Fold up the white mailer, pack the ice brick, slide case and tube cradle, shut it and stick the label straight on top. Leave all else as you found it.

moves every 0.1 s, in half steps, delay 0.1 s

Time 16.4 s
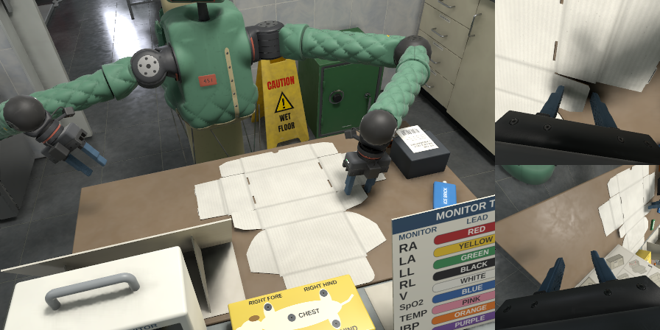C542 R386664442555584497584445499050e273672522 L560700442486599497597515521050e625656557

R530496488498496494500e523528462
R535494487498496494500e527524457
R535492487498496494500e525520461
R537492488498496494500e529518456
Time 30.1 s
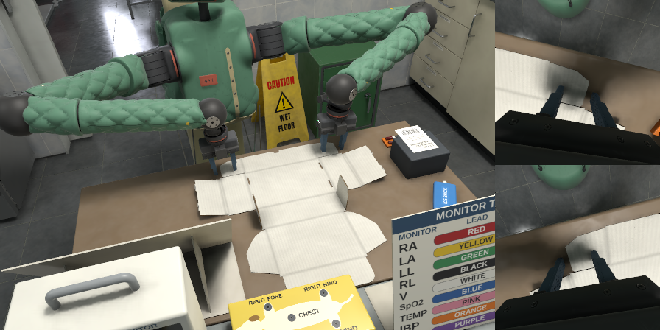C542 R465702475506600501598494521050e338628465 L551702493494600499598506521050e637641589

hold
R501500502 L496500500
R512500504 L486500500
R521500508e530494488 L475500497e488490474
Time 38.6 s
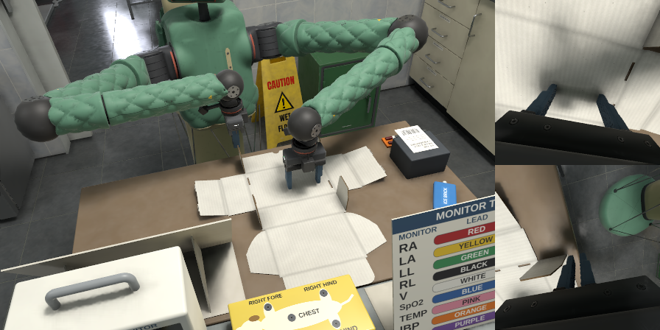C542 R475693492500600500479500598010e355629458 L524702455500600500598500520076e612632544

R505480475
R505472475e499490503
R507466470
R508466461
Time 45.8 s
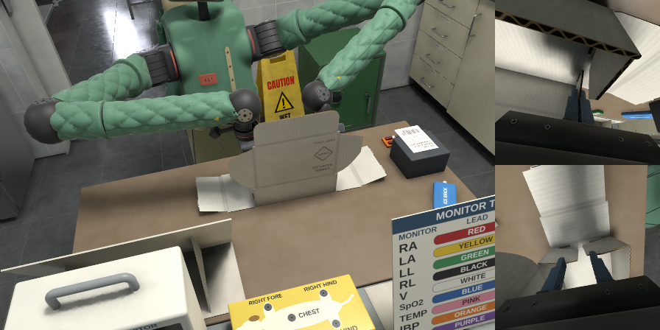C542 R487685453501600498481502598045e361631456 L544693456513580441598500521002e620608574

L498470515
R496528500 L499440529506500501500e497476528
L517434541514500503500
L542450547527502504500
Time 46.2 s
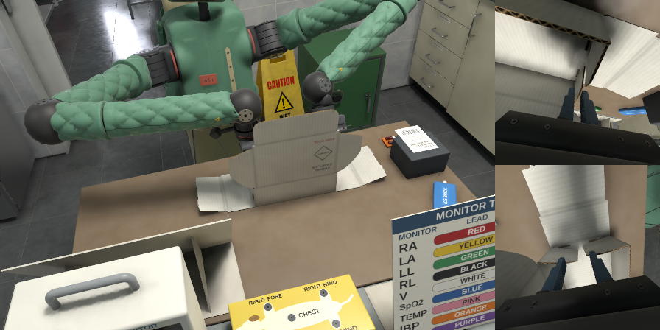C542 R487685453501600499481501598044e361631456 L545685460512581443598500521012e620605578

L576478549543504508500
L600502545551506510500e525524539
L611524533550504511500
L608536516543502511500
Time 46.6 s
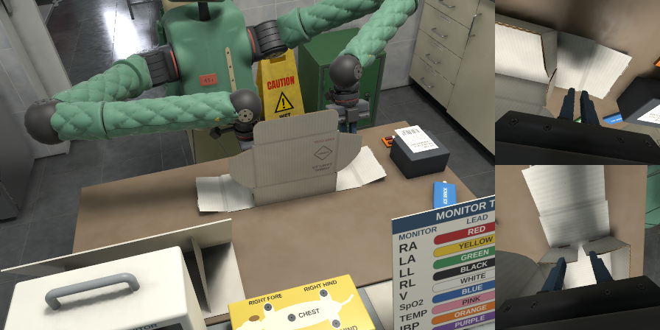C542 R487685453501600499481501598044e361631456 L561682469505595469598501518012e625606590

L608540502544502512500e513542480
L602538492540502515500e504534466
L575536495525500510500e510544475
L544538502509500503500e519556493
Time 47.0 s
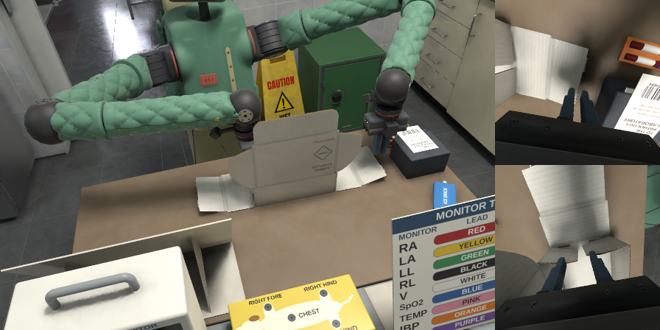C542 R487685453501600499481501598044e361631456 L583691470495600497598506517012e628614589

L520538506501500502500
L505536504
L494530499499500506500
L489524498498500511500
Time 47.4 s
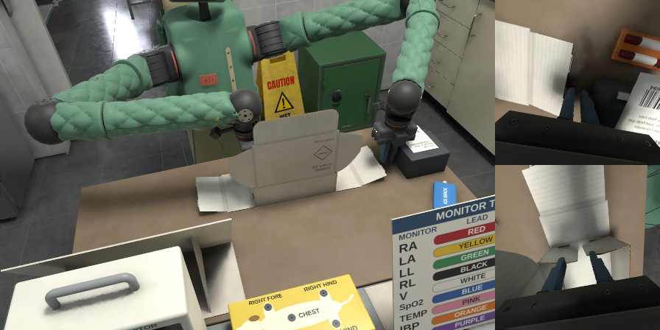C542 R487685453501600499481501598044e361631456 L587699470492600499598508517012e632624589

L487514499496500517500
L487498499495500522500
L485484498495500529500
L482474497494500532500
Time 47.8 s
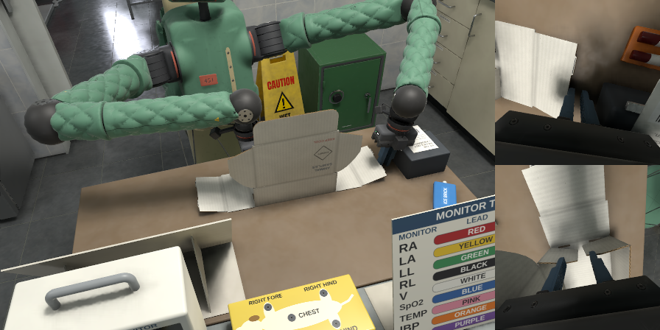C542 R487685453501600499481501598044e361631456 L585701470479598496596522517012e634628591

L477478498495500529500e508520509
L473482496494500528500
L468482494496500527500
L463484495496500527500
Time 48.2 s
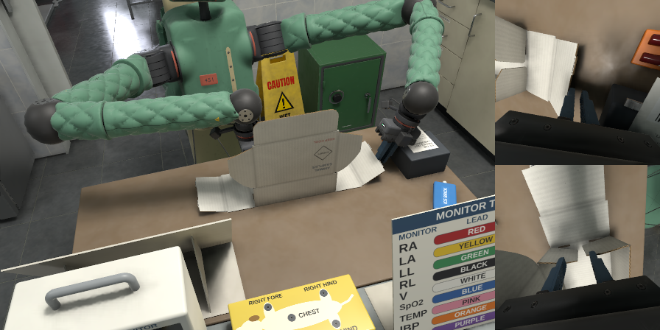C542 R487685453501600499481501598044e360631456 L580696469457590492588544516012e636634595

L458484494497500521500
L454488494497500514500
L458504494501500497500
L468518494503500482500e485478462
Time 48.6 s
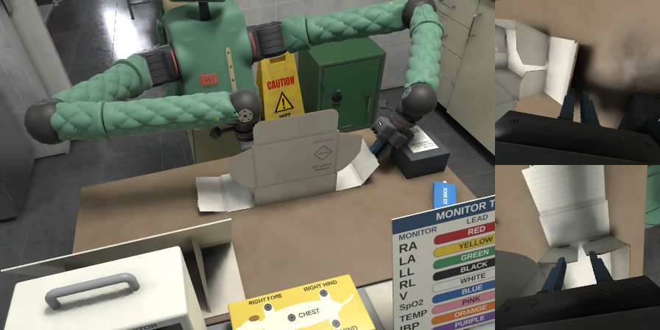C542 R487685453501600499481501598044e360631456 L573695468449586491584552515011e636636593

L473528496504500476500e482470461
L476538499506500480500
L481528500504502488500
L481512500
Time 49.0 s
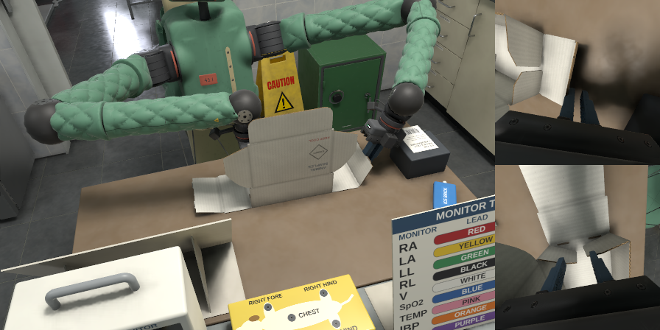C542 R487686453501600499481501598045e361631456 L570695467459591492589542516012e634630589

L473492498502502499500
L466476498500500507500
L456462495498500515500
L454456494496500519500e498504489
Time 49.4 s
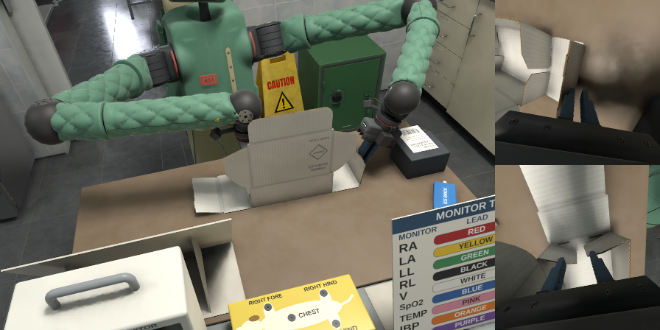C542 R487686453501600499481502598045e361631456 L566692466456589492588545516012e634630588

L448460493495500522500e499508487
L448466493495500522500e498512482
L465482497497502514500e498512482
Le498506489
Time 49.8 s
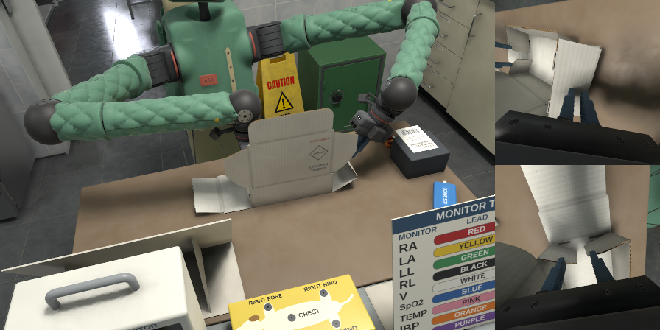C542 R487686453501600498481502598045e360631456 L556685464443582490580558515012e634631588

Re508512495 L494498502501500502500
hold
L498498501500500500500
hold
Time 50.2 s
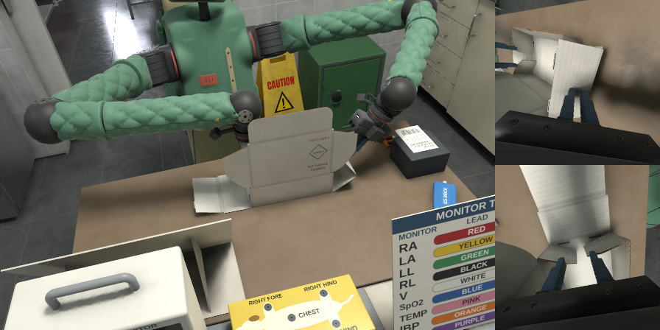C542 R487686453501600498481502598045e360630456 L555684464442581490580559514012e634631587

R494524502 L514500503499500498488
R491524501 L538502507501500497500
R489524502 L554508510503500493500
R487524501 L554522510502500489500
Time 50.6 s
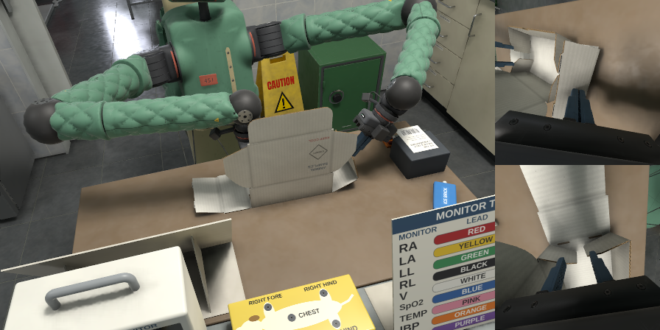C542 R487686453501600499481502598045e360630456 L561685466443582490580558514000e635632589

R486524500 L542536506501500487500e501506497
R486524500 L523550502501500487500e498504489
R486524500 L503556501501500487500e496506479
L487556499502500489500e494508473
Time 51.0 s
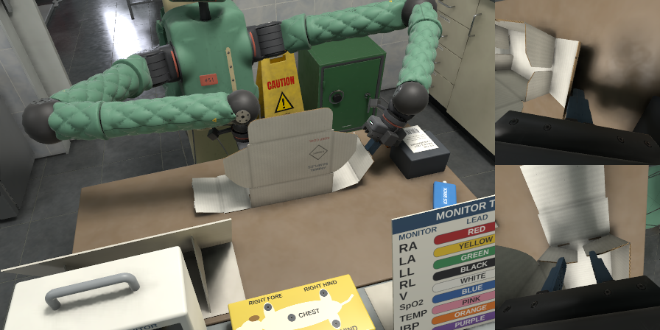C542 R486685453501600499481501598044e359631456 L568694467450586491585551515000e635633591

L477542498e493506471
L466522496
L466498496498500501500
L473482496497500507500
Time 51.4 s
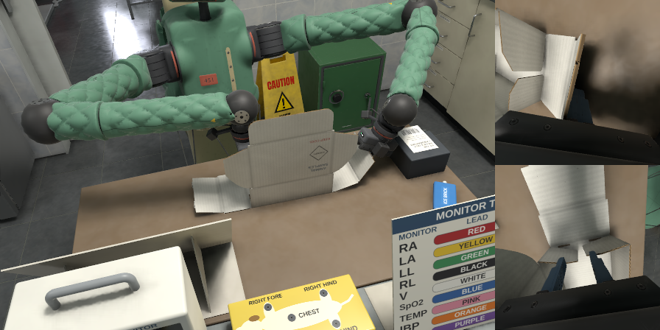C542 R485685452501600499481501598044e358631457 L563701466453588492587548515000e634634587

L477470498499500513500
L472462497498500515500
L466460496497500514500e497504488
L463462495498500511500e494498483
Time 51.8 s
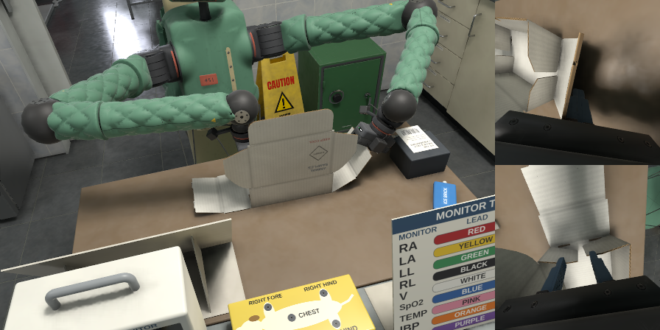C542 R485685452501600499481501598045e358631457 L559695465446584490582555515000e635635587

L461466494499500510500e494498483
L466470496499500510500e496500486
L476480496498500508500
L487488499
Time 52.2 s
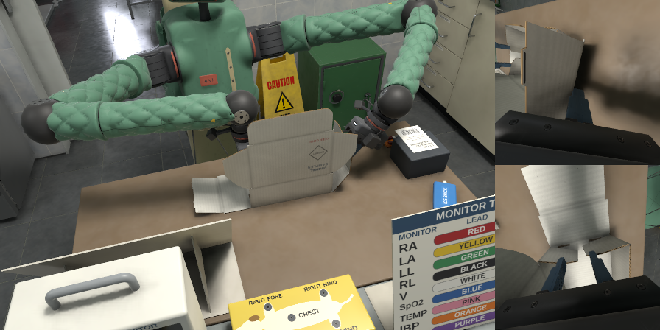C542 R485685452501600499481501598044e358631457 L552688464440579489578561514000e634633586

hold
hold
L512492504501500497540
L522488505501500497540
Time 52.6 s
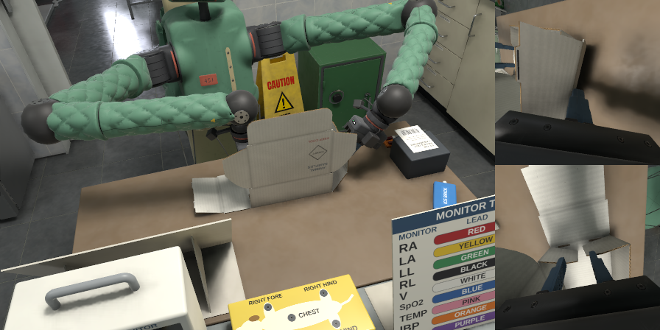C542 R485685452501600499481501598044e358631457 L552688464440579489578561514000e634634586

L506490501497500514540
L475496497495500529540
L452496492498500515540e498518478
L440488491502500492540e480470458
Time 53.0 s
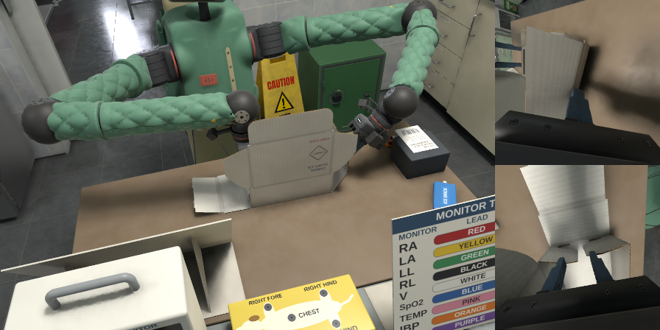C542 R485685452501600499481501598044e359631457 L552687464431572488571570513000e635638588

L442482492503500472540e468440447
L455488493507500462540e461432442
L462492496507502460531e455428441
L456500495507502460500e449428435
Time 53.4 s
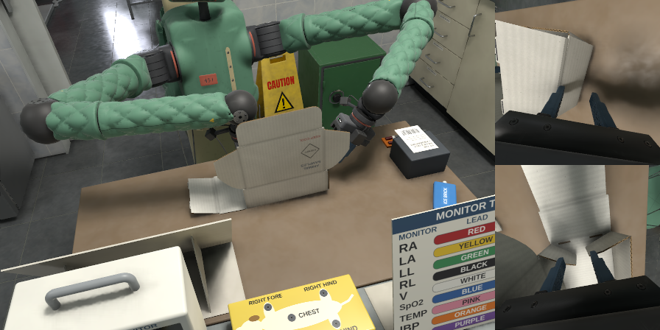C542 R484685451500600497483503598048e358630457 L543685462450586492585550515059e628624578

L455506493506500458500e442428432
L455510493506498458500e437432428
L462514493506498461500e437440431
L471516495504498466500e441448438
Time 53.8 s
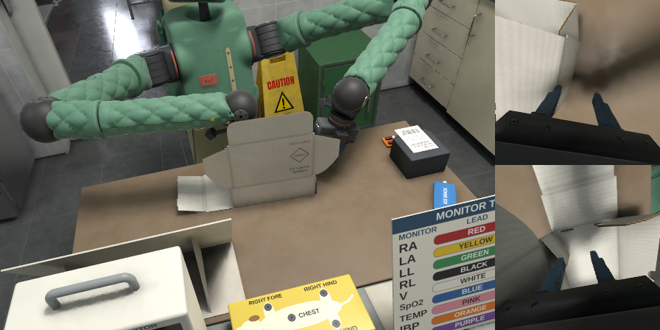C542 R484687452499600496483504599046e358630457 L537686461475597496595526516062e620612570

L493512500502498477500e464472462
hold
hold
L502496503500500500500
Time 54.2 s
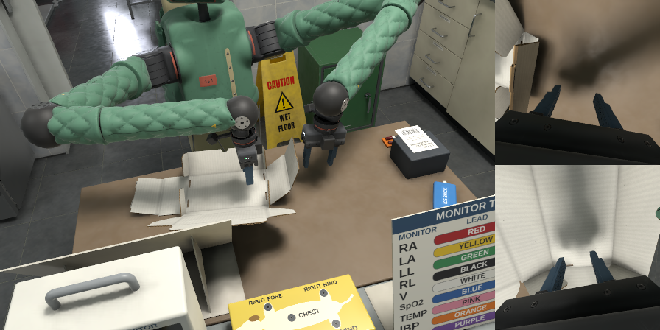C542 R484689453500600500481500598046e359632456 L535689461488599497598512517062e613604563

hold
hold
hold
R477456508500512500500 L498444501500508493500
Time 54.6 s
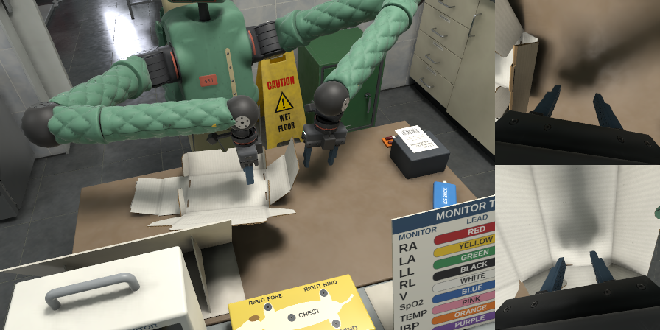C542 R485689452500600500481500598046e359632456 L535689461488599498598512517062e613604563

R453418519500522500500e461468520 L494390499502516485500e466454491
R427416538499518498500e437468531 L473370498501518483500e449438483
R408442557e422486534 L446388497502516485500e439442468
R397470566500498500500e411506536 L411434491501510490500e432460446
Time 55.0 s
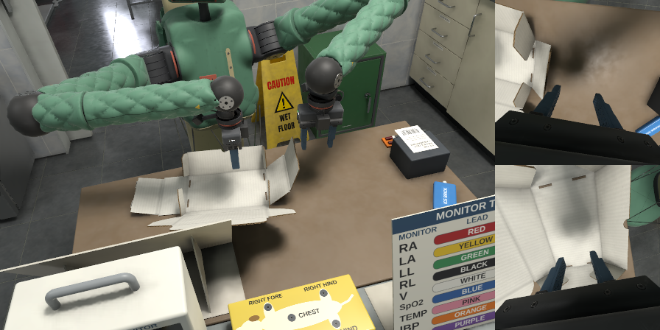C542 R474675458501600499492501600046e350626461 L532669460497600499600503507062e607595563

R394488572501492502500e406514539 L382476486e425472427
R397496576503490501500e407520543 L370498486e420482420
R395494581503490501500e404522547 L367500488e416484421
R394492582501490502500e404524554 L367504493500500500500e414488422
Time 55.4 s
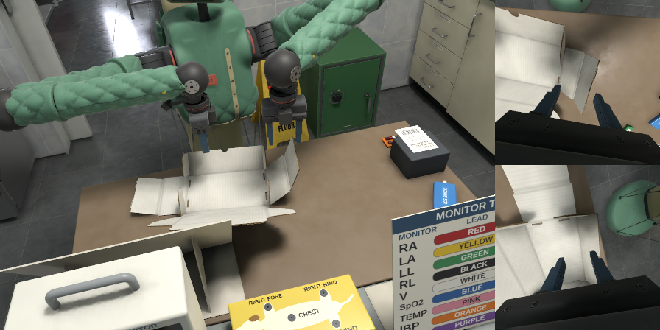C542 R449673474501600500486500599046e324628473 L505663457500600500600500505062e589586549

R401490580501490502500e411524554 L370514493e413494423
R438494552 L389546493e425512424
R478498521501496502500 L413582494e441530426
L447612496e459544432
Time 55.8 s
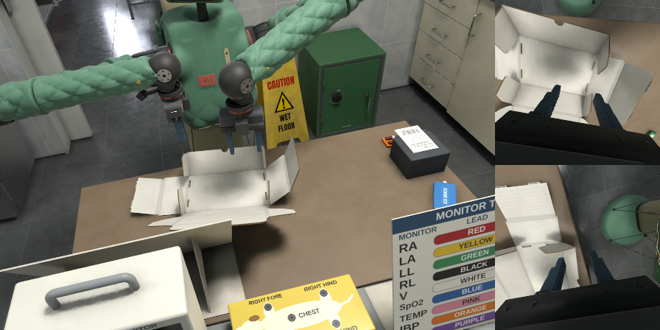C542 R435671485501600500482501598046e311631481 L482670455501600500600499505062e576584539

L467622500e470550438
L482612502e481550448
L493594504e489548457
L500552504e494532473
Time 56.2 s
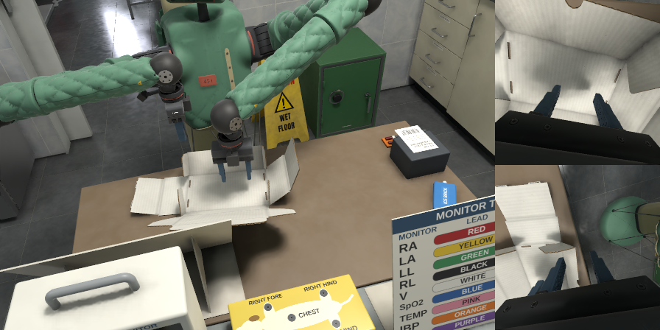C542 R435672485500600500481500598046e311630481 L475696454500600500600500504062e569593526

hold
hold
L501496502
hold
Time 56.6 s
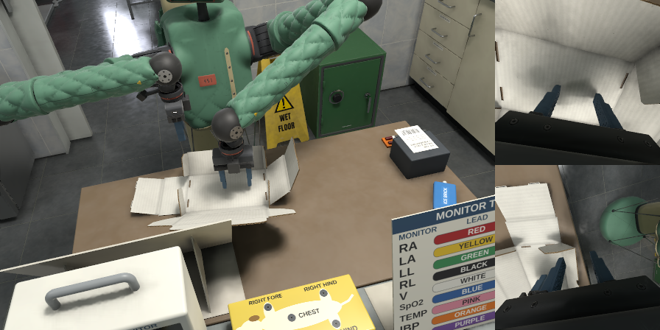C542 R435672485500600500481500598046e311630481 L476699454500600500600500504062e569594525

hold
L501510502
L503520501
L504522502
R504498502 L504512502
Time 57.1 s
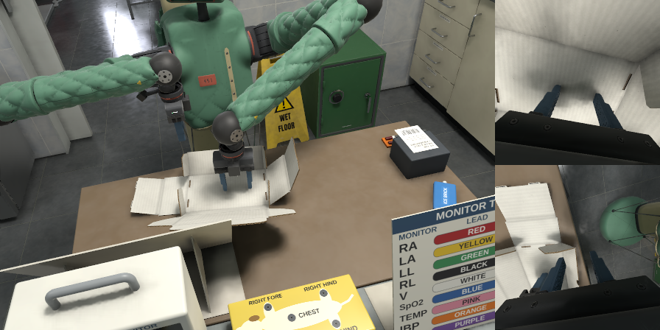C542 R435672485500600500481500598046e311630481 L476702454500600500600500504062e569596524

R516496506 L514506507
R533496507 L533506510e518510505
R558498508 L562506515500498500500e538510518
R576498511 L583506518500496500500e554512529
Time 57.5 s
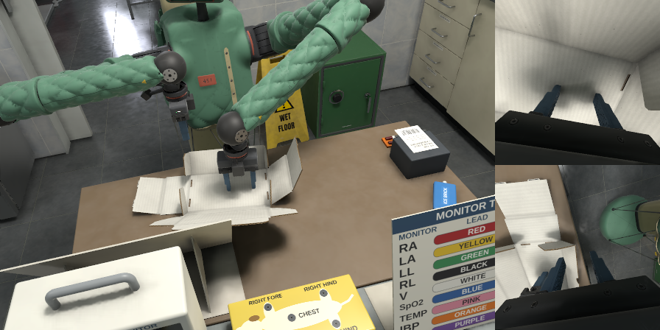C542 R440672486500600500481500598046e315629478 L479702455500600500600500505063e571596525

R590498511 L603506520500494500500e565514539
R597498507 L607506519500492500500e569516544
R595500501 L610506515500490500500e566518543
R594502494 L608506509500490500500e563520543
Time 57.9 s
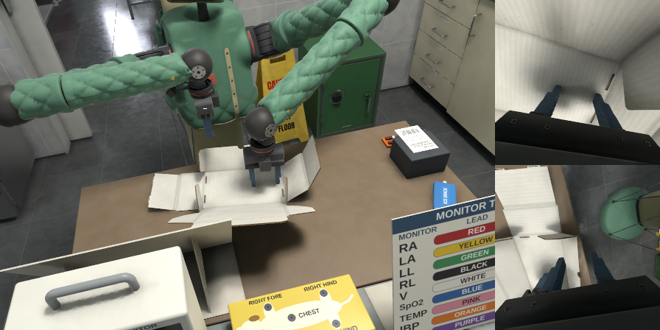C542 R461672487500600500481500598046e338622467 L501702459500600500599500510062e587597537

R491498501500500500500 L496498500500500500500
R448494507
hold
hold
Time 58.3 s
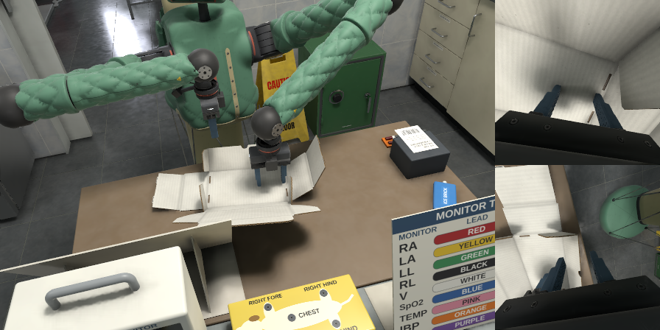C542 R459672487500600500481500598046e336623468 L500702458500600500599500510062e586597537

hold
R473504510500516500460 L498490497
R443512515500530500460e441514526 L482484487500502500500
R443524515500524500460 L462486474500508500500
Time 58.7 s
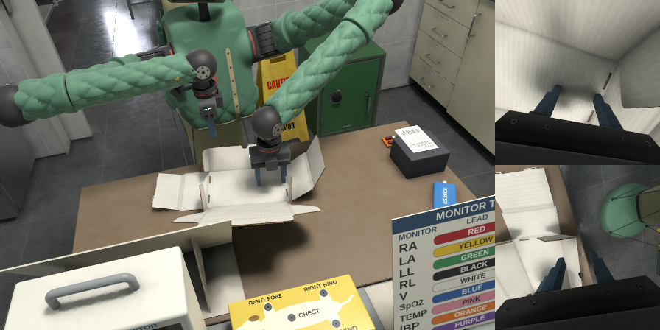C542 R456673488500600500489500599046e334623468 L500701458500600500599500510062e586597537

R472536508500508500460 L454496465498512501500
R494544494500502500477 L471508473
R504542483 L494514490500504500500
R505524478 L503518501e490512485
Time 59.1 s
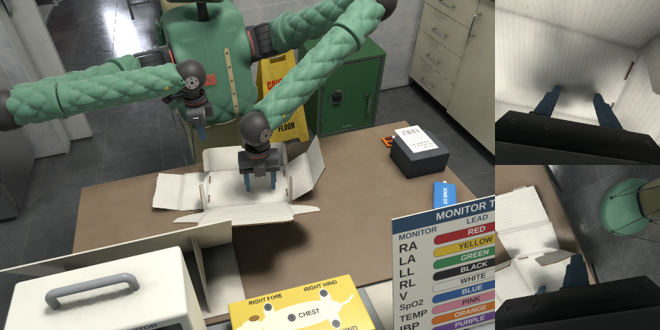C542 R450681488500600500496500600000e327627471 L493702452499600500600501505062e581599531

R503506475 L500518504
R501496468 L500520504
R503494460e502504499
R503494453
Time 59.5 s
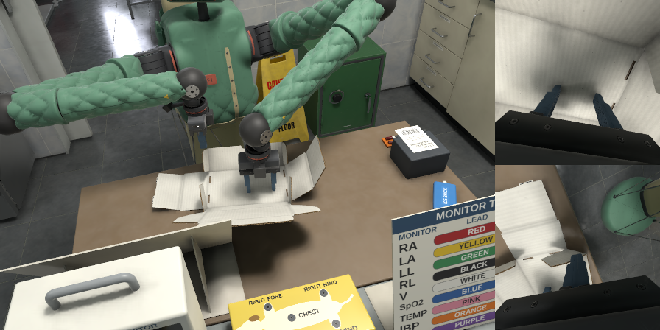C542 R451683481500600500496500600000e326630470 L493702452500600499600500504062e580598530

R502494444
R503502441
R503508441498500501500
R504514447488500500500
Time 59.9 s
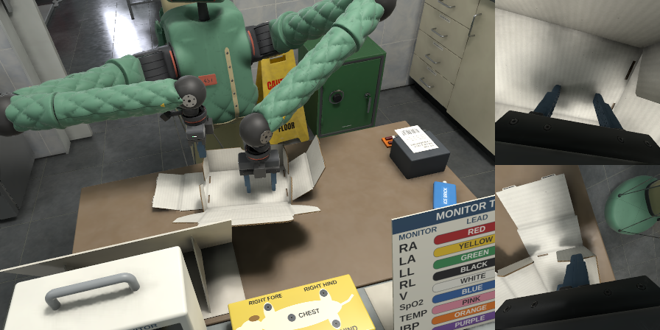C542 R451683468500600500496500600000e326632470 L493702452500600500600500504062e580599530

R502518456481500500500 L500514504
R502512473486500500500e503502498 L503478501
L505434497503500501500
L506398494503500501500e499476517
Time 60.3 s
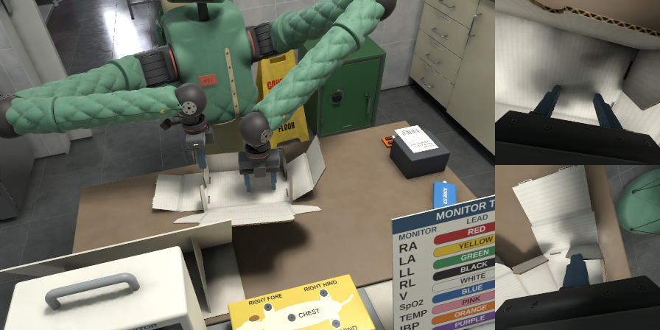C542 R451685461500600492496508600000e326632470 L493697451500600501600500504062e580597532

L510390494503500501500e496472517
L529406482504500500500e502486511
L554426465506500501500e509504503
L579456449506500501500e515520497
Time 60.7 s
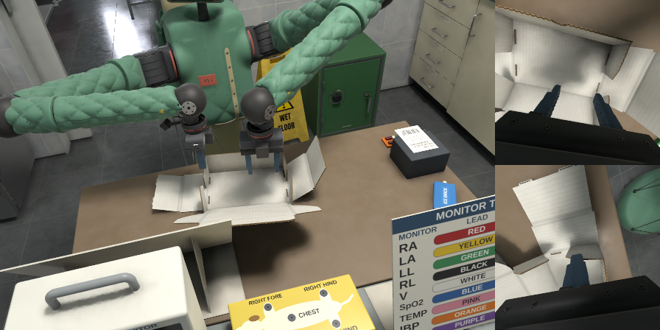C542 R451685461500600492496508600000e326632470 L497679448500600503600500504062e581592536

L590482444506500501500e517532489
L571516459507500500500
L539542480509500499500
L515556493509500499500
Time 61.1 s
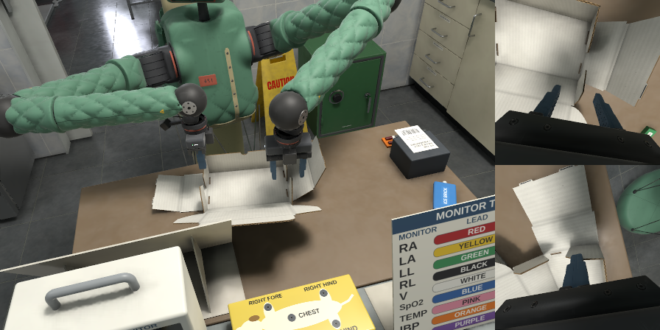C542 R451685461500600492496508600000e326632470 L513680438499600509600501504062e585598534

L504556500509500499500e490538466
L500536504
L500510504
hold
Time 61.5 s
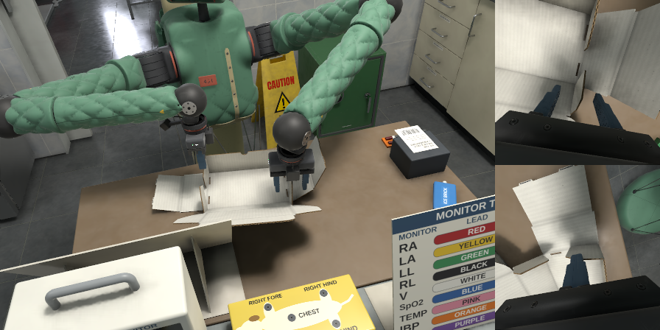C542 R451685461500600492496508600000e326632470 L514688437499599513600500504062e585602532

hold
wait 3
L501500502
hold
hold
